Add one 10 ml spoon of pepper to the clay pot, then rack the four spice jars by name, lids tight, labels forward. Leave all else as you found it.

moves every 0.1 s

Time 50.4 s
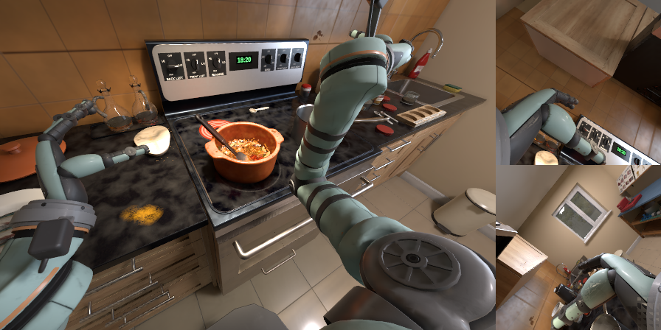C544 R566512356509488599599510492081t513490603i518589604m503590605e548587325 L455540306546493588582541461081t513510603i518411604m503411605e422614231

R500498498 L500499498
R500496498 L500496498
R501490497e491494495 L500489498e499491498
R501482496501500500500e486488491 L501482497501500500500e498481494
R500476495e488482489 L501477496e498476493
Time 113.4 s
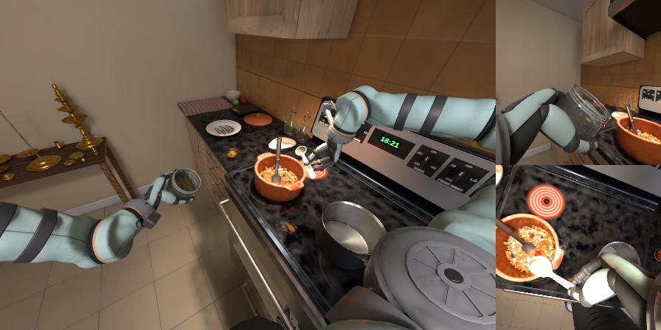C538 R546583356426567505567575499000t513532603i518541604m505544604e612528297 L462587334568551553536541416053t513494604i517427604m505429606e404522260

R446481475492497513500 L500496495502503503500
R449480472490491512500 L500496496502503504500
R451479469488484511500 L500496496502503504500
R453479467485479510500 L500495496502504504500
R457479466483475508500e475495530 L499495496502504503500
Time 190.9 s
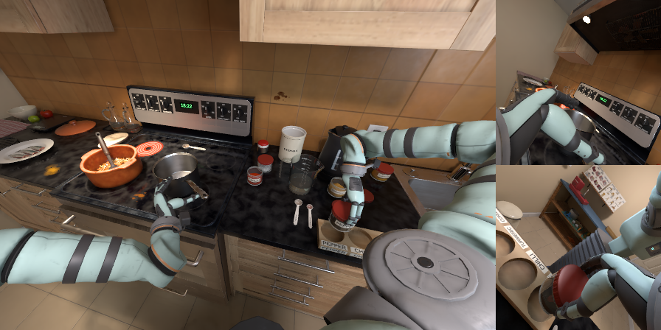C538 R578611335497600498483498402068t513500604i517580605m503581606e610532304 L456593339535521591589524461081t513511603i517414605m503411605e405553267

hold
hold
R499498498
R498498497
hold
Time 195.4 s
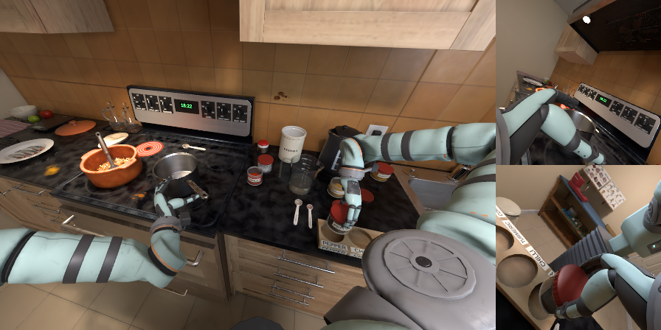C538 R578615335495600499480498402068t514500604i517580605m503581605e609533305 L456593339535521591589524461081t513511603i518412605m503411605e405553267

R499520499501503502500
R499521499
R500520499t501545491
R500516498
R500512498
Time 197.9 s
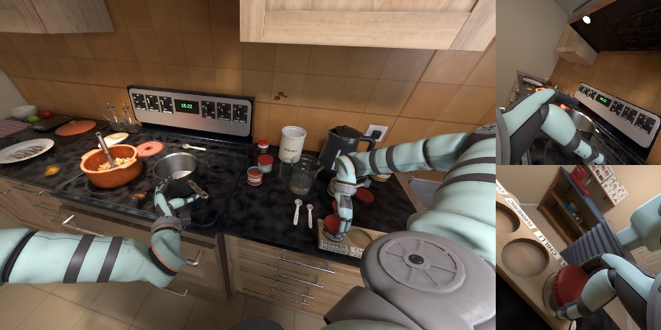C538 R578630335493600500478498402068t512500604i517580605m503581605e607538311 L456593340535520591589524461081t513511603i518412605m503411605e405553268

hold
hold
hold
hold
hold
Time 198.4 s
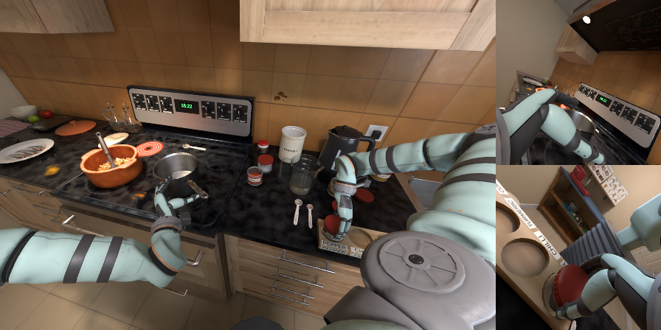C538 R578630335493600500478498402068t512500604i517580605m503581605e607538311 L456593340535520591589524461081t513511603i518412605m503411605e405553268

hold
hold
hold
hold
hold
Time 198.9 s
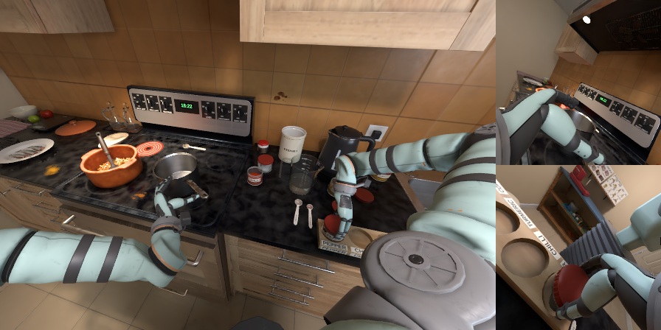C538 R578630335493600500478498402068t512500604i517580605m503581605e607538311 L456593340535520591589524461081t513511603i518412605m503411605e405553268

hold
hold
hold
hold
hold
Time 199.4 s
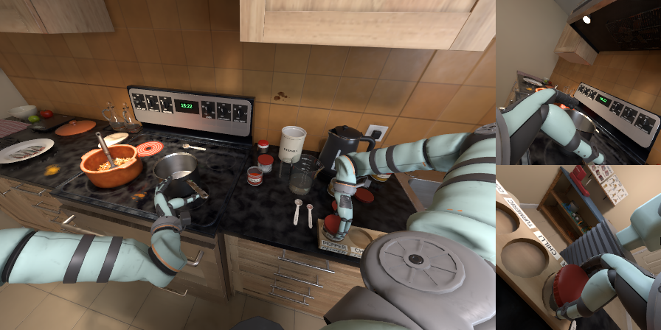C538 R578630335493600500478498402068t513500604i517580605m503581605e607538311 L456593340535520591589524461081t513511603i518412605m503411605e405553268

hold
hold
hold
hold
hold
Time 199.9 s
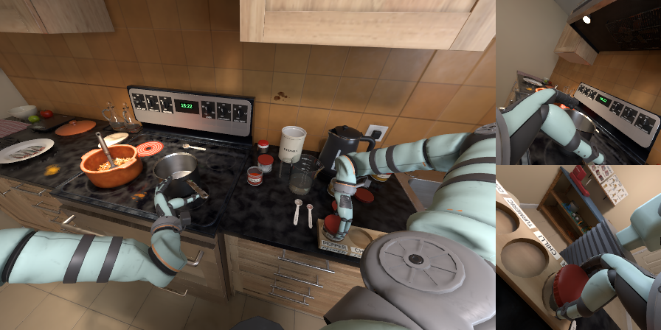C538 R578630335493600500478498402068t513500604i517580605m503581605e607538311 L456593340535520591589524461081t513511603i518412605m503411605e405553268

hold
hold
hold
hold
hold
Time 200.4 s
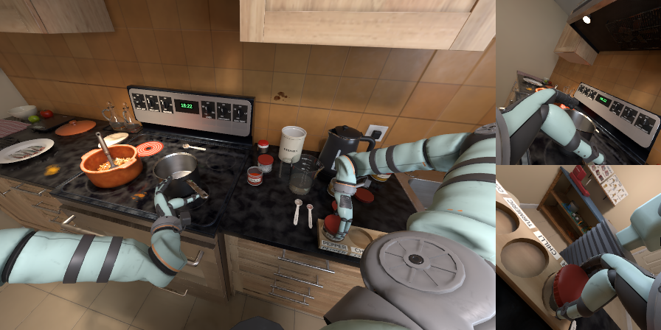C538 R578630335493600500478498402068t513500604i517580605m503581605e607538311 L456593340535520591589524461081t513511603i518412605m503411605e405553268

hold
hold
hold
hold
hold
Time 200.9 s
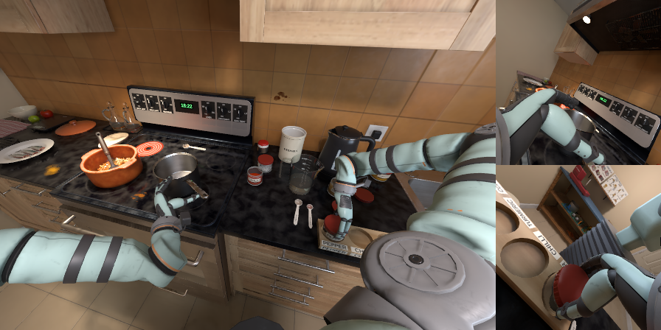C538 R578630335493600500478498402068t513500604i517580605m503581605e607538311 L456593340535520591589524461081t513511603i518412605m503411605e405553268

hold
hold
hold
hold
hold
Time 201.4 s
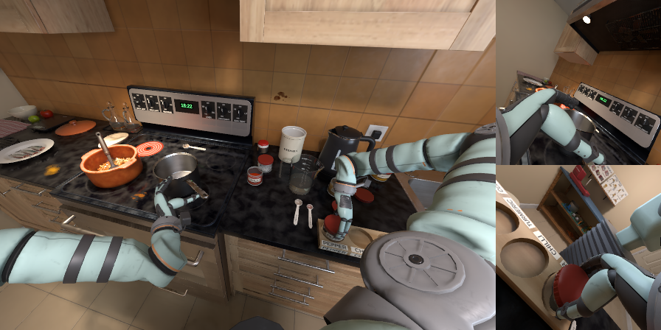C538 R577630335493600500478498402068t513500604i517580605m503581605e607538311 L456593340535520591589524461081t513511603i518412605m503411605e405553268

hold
hold
hold
hold
hold
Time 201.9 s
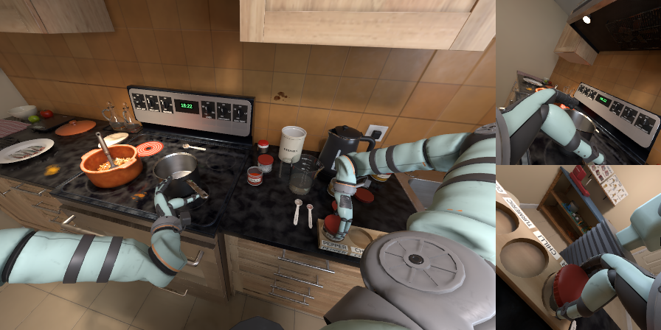C538 R577630335493600500478498402068t513500604i517580605m503581605e607538311 L456593340535520591589524461081t513511603i518412605m503411605e405553268

hold
hold
hold
hold
hold
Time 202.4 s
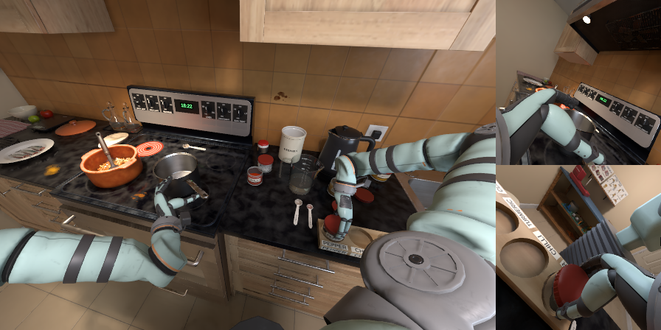C538 R577630335493600500478498402068t513500604i517580605m503581605e607538311 L456593340535520591589524461081t513511603i518412605m503411605e405553268

hold
hold
hold
hold
hold
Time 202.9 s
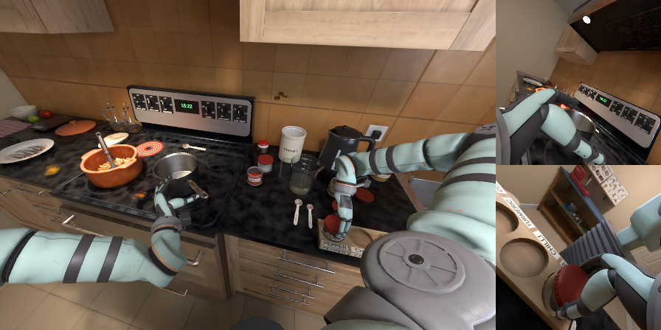C538 R577630335493600500478498402068t513500604i517580605m503581605e607538311 L456593340535520591589524461081t513511603i518412605m503411605e405553268

hold
hold
hold
hold
hold
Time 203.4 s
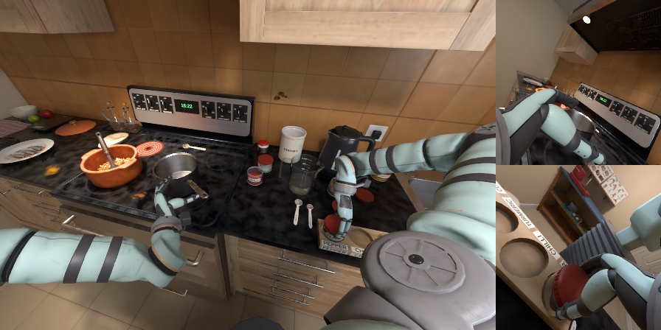C538 R577630335493600500478498402068t513500604i517580605m503581605e607538311 L456593340535520591589524461081t513511603i518412605m503411605e405553268

hold
hold
hold
hold
hold
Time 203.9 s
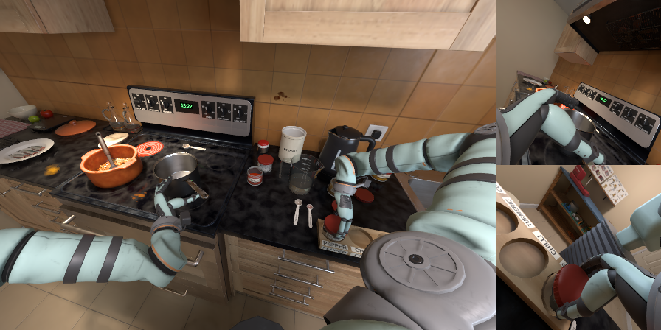C538 R577630335493600500478498402068t513500604i517580605m503581605e607538311 L456593340535520591589524461081t513511603i518412605m503411605e405553268

hold
hold
hold
hold
hold
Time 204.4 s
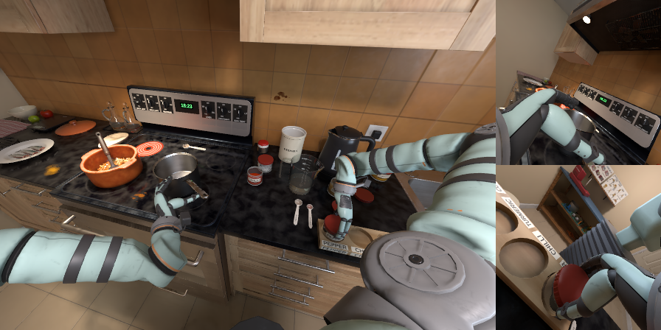C538 R577630335493600500478498402068t513500604i517580605m503581605e607538311 L456593340535520591589524461081t513511603i518412605m503411605e405553268

hold
hold
hold
hold
hold
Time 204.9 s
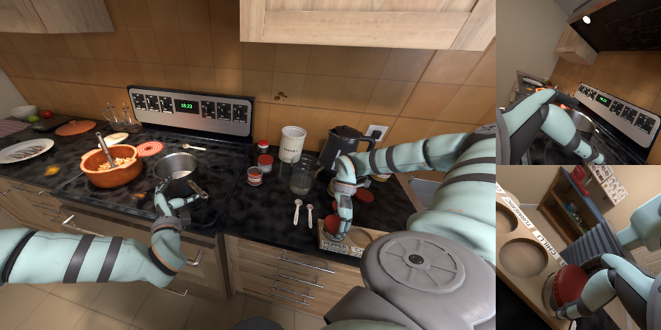C538 R577630335493600500478498402068t513500604i517580605m503581605e607538311 L456593340535520591589524461081t513511603i518412605m503411605e405553268

hold
hold
hold
hold
hold
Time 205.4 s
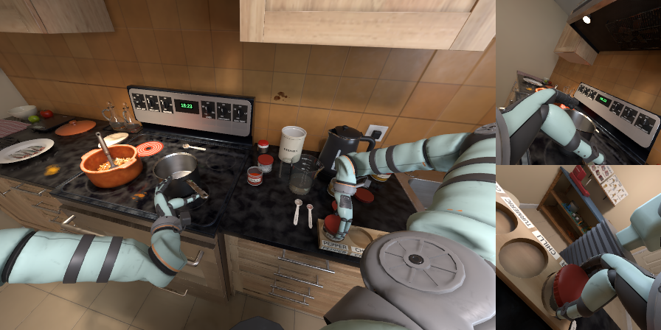C538 R577630335493600500478498402068t513500604i517580605m503581605e607538311 L456593340535520591589524461081t513511603i518412605m503411605e405553268

hold
hold
hold
hold
hold
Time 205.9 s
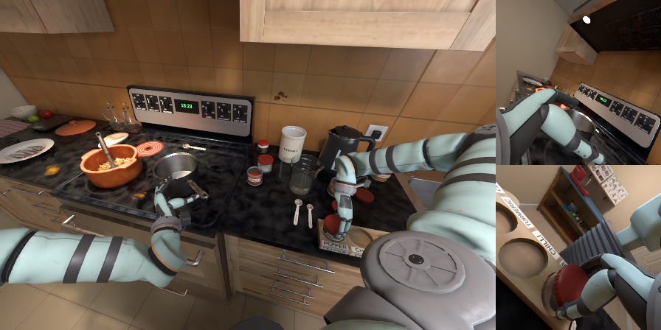C538 R577630335493600500478498402068t513500604i517580605m503581605e607538311 L456593340535520591589524461081t513511603i518412605m503411605e405553268

hold
hold
hold
Rt503532497i498476499m502488499
Rt501509501i499493501m501497500
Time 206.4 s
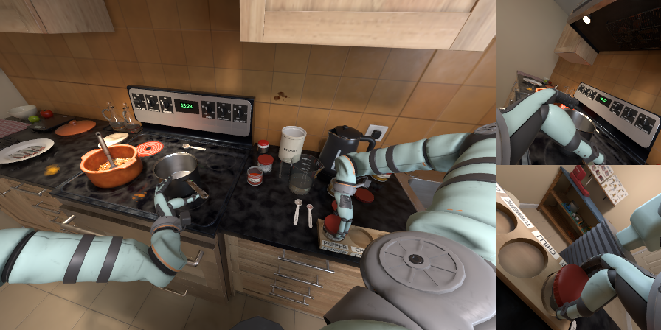C538 R577630335493600500478498402068t513500604i517580605m503581605e607538311 L456593340535520591589524461081t513511603i518412605m503411605e405553268

Rt500499500i500501500m500501500
Rt500499500i500501500m500501500
Rt500499500i500502500m500502500
Rt500499500i500502500m500502500
Rt500495500i500506500m500506500
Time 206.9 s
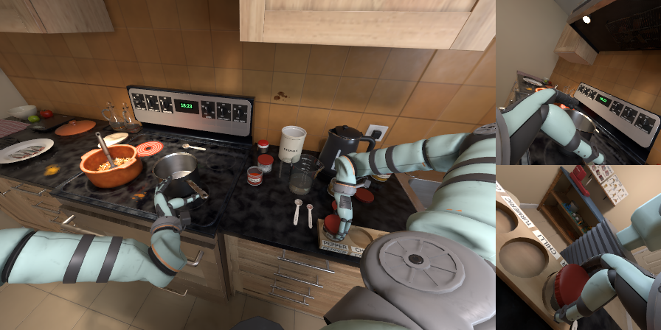C538 R577630335493600500478498402075t513496604i517584605m503584605e606539311 L456593339535521591589524461081t513511603i518412605m503411605e405553267

Rt500493499i500506499m500507500
Rm500505500
hold
hold
hold
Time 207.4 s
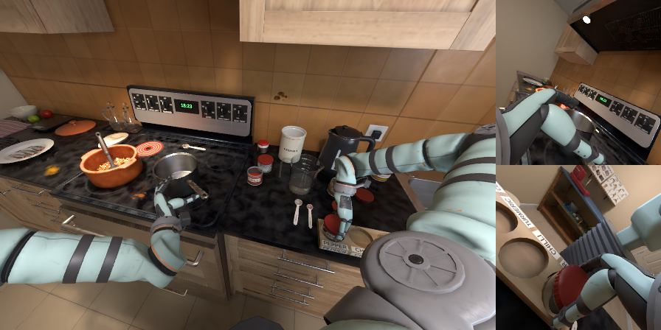C538 R577630335494600500478498402081t513490603i517587605m503590605e606538311 L456593339535520591589524461081t513511603i518412605m503411605e405553268

R500499499i501503499
hold
Ri501503499
Ri500502499
Ri500501500
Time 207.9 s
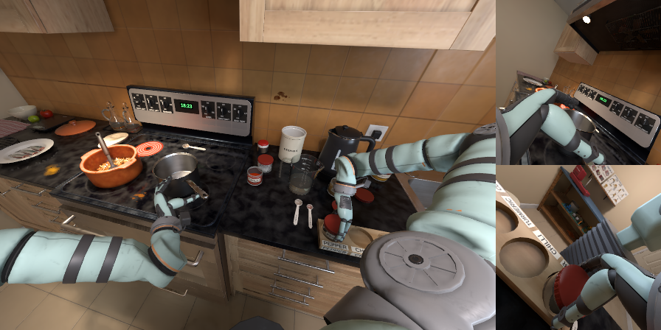C538 R578631335493600500478498402081t513490603i518588604m503590605e606539311 L456593339535521591589524461081t513511603i518412605m503411605e405553267

hold
hold
hold
hold
hold
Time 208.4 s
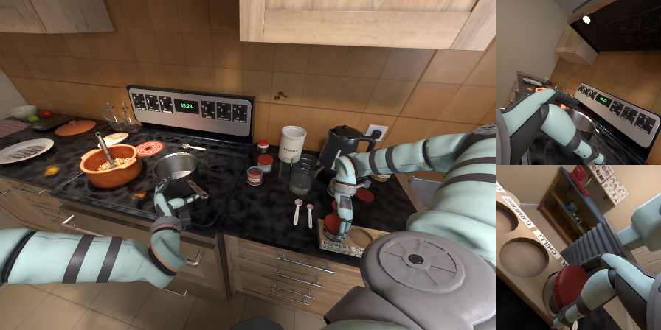C538 R578631335494600500478498402081t513490603i518590604m503590605e606539311 L456593339535521591589524461081t513511603i518412605m503411605e405553267

R500497499
R499491499 L500498498500501500500
R498483499 L500498499500502500500
R494474500501501500500 L500498499499503500500
R486470504502501499500 L501499499498503500500
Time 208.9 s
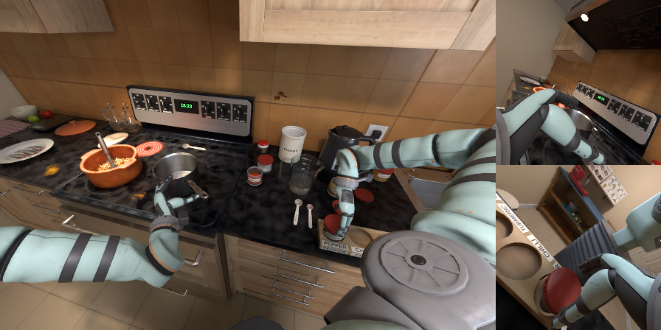C538 R576622336494600501477500403081t513490603i518590604m503590605e608536308 L456593340538522590587524457081t513511603i518412605m503411605e404551267

R469480511505500498500 L501499498499504500500
R453493518507500497500 L501498499499504500500
R446500522508501497500e479509528 L500499500498504500500
R445503522509501497500e474508530 L500499500498504500500
R445503522509501497500 L501498500499504500500
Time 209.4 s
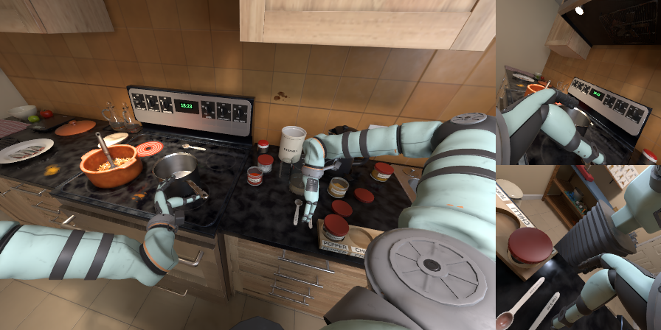C538 R550620347500599515477515404081t513490603i518590604m503590605e599538318 L457593340545524586584523450081t513511603i518412605m503411605e404547267

R445503522509500497500 L502498499499504500500
R446503524508496497500 L502498498499504500500
R448502526507490496500 L501498498499504500500
R453500530505482494500 L500498499499504500500
R459499532502475493500 L500498500499504501500
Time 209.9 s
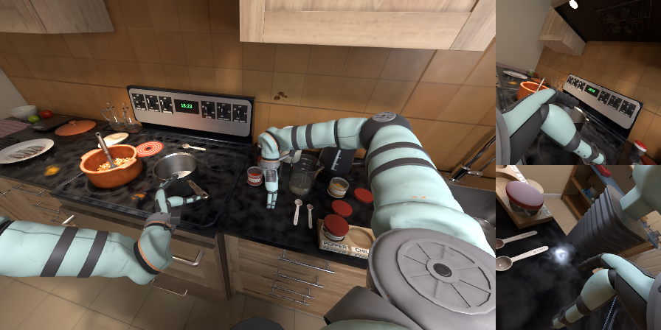C538 R522622363504596526499526403081t513490603i518590604m503590605e575545335 L458593340551526582580522444081t513511603i518412605m503411605e404543266

R470498529500471492500 L501498500499504501500
R480497526500469491500 L502498499499503500500
R488496523500468491500 L502498498498503500500
R493495520500468491500 L502498498498504500500
R496495518500469490500 L502498499499504501500
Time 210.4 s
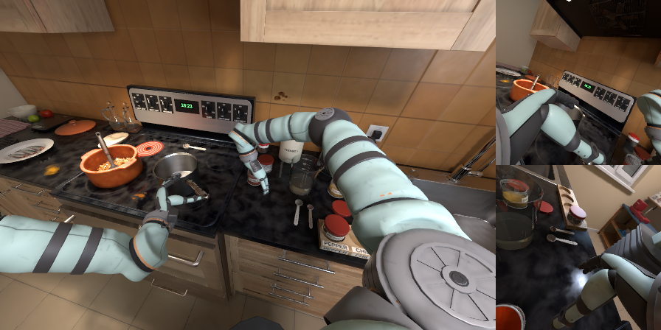C538 R514621377504596527556520420081t513490603i518590604m503590605e548545340 L460593340556529577575520438081t513511603i518412605m503411605e405540266

R498495518501469490500 L501498499499504501500
R499496518502469490500 L501498499499504500500
R500496518503469490500 L501498500499504500500
R500495517504469490500 L501498500499504501500
R501495516505469491500 L502499499499504501500
